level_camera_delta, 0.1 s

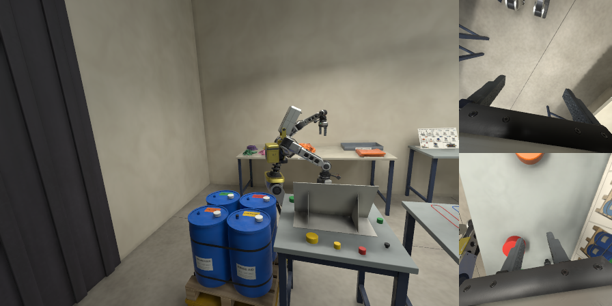R 600 631 1337, -7 100 1, -2 1 -100, 42. L 916 327 2081, 0 100 0, 4 0 100, 110. Base. Camera 712, -2 21 98, 100 8 0

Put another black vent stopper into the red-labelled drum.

R499500500500500500500 L499500501 B547503553
